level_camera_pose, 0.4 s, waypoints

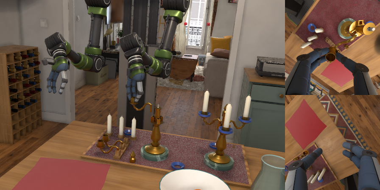R -367 379 1228, -8 94 -33, -73 17 66, 51, tips 0 -35 145, 12 33 146, -12 33 146. L -12 376 1164, -1 100 4, 47 4 -88, 16, tips 0 15 144, 12 -17 146, -12 -19 146. Base. Camera 632, 2 30 96, 100 -6 0
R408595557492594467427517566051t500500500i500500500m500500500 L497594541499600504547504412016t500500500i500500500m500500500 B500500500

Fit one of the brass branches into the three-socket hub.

Ri500499500m500499500 L499594539499600504546504411001t500479490i500518493m500518494
